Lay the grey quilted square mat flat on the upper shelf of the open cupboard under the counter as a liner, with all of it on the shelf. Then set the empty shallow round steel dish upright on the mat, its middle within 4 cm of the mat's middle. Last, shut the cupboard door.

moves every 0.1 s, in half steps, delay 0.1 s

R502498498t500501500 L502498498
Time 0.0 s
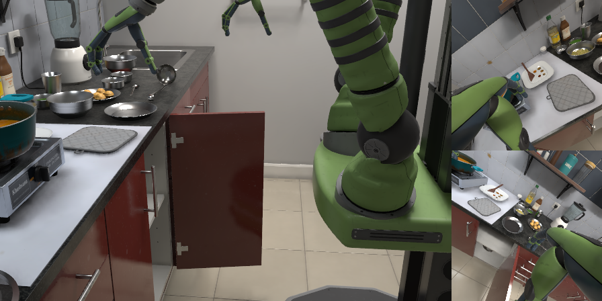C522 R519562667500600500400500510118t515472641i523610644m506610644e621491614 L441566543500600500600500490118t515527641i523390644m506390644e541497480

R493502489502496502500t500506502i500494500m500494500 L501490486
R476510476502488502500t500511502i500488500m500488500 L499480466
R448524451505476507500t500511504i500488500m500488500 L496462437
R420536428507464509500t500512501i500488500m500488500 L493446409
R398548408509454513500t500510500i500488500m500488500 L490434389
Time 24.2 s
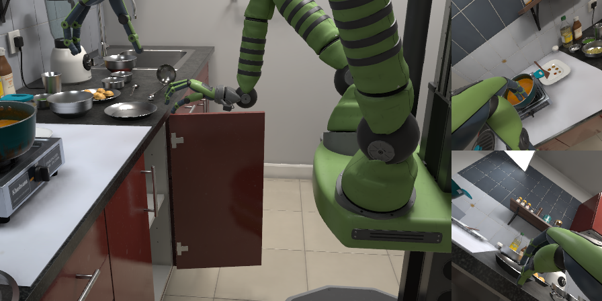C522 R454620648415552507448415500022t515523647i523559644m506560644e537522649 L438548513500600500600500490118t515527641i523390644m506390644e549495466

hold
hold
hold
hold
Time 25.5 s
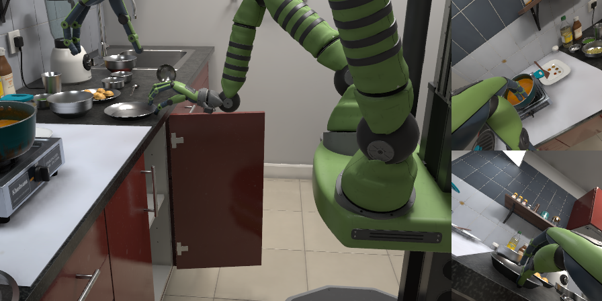C522 R439621650414550508450413504022t515522647i523559644m506560644e530527648 L438548513500600500600500490118t515527641i523390644m506390644e549495466

hold
hold
hold
R502500498t500505500i500495500m500495500
R502504498
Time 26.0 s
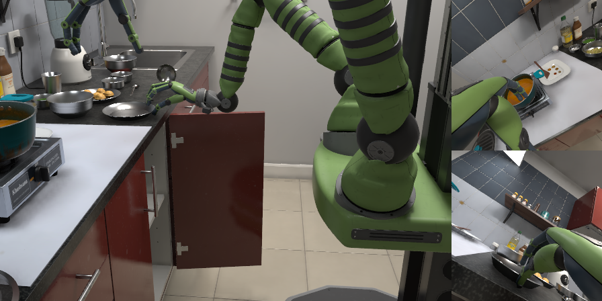C522 R438621650414550508450413504022t515522647i523559644m506559644e530527648 L438548513500600500600500490118t515527641i523390644m506390644e549495466

R502506498t500501500i500495500m500494500
R502506500t500498500i500495500m500494500
R502506500t500497500i500495500m500494500
R502506500i500495500m500494500
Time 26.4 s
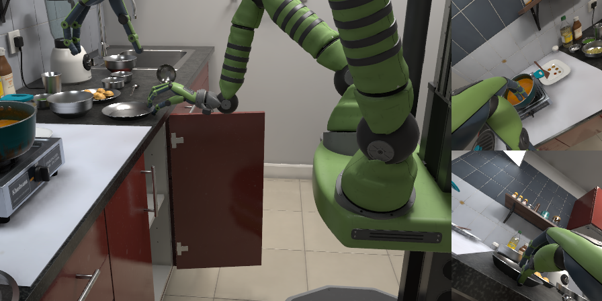C522 R438622650414550508450413504012t515525647i523553644m506552644e530528648 L438548513500600500600500490118t515527641i523390644m506390644e549495466

R502510500i500495500m500494500
R500510500i500495500
R500512500t500502500i500498499m500499499
R500512500t500509499i499495497m500497497
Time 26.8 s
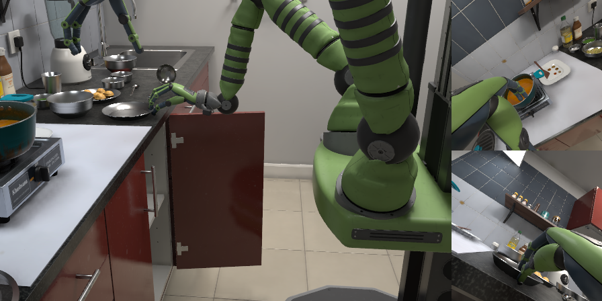C522 R439623650414550508450413504004t515528647i523547644m506546645e529529648 L438548513500600500600500490118t515527641i523390644m506390644e549495466

R500512498t501517499i498491495m500495496
R502506498t501520498i497487493m500492495
R506492499500500504500
R512476499501500508500t501520498i496484493m499489496
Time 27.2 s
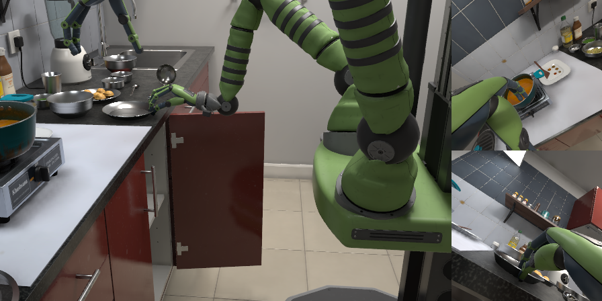C522 R439624650414550508450413504000t515533646i524547643m506547643e529529648 L438548513500600500600500490118t515527641i523390644m506390644e549495466

R518464498501500510500
R522456498501500512500i495486494
R516464498t502523497i495488494
hold
